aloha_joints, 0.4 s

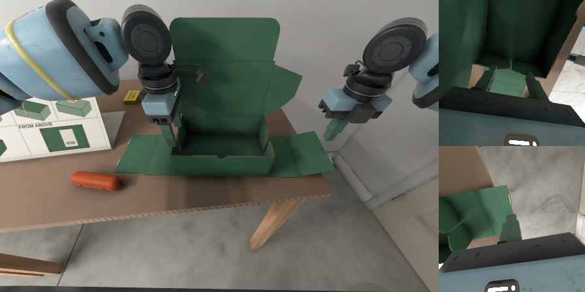R joints 130 52 -88 101 97 -97 49, 521 -285 73, 0 0 -100, 0 -100 0, 0. L joints 129 30 -84 97 98 -98 -22, 513 118 88, 0 -1 -100, -100 1 0, 62. Torso joints 333. Base. Camera 214 1 371, 66 1 -75, 1 -100 0
[2.256, 0.520, -1.467, 1.701, 1.711, -1.713, -0.381, 0.57, 2.277, 0.910, -1.544, 1.763, 1.686, -1.693, 0.858, 0.00, 0.333, 0.000, 0.000, 0.000]

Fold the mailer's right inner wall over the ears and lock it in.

[2.244, 0.521, -1.477, 1.702, 1.694, -1.700, -0.381, 0.57, 2.198, 0.965, -1.569, 1.772, 1.618, -1.618, 0.805, 0.00, 0.332, 0.000, 0.000, 0.000]
